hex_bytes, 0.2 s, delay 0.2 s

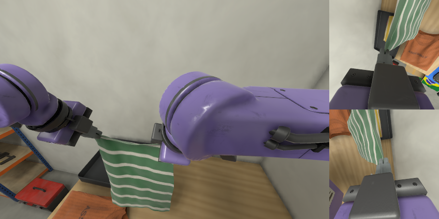R 5 235 213, -17 82 55, 14 -53 84, 2. L -217 238 259, 9 85 52, -14 53 -83, 2. Base. Head 0 30. Camera 1573, 0 50 87, 100 0 0

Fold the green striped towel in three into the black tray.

800800800800800800FF2800800800800800800FF9800800800800800
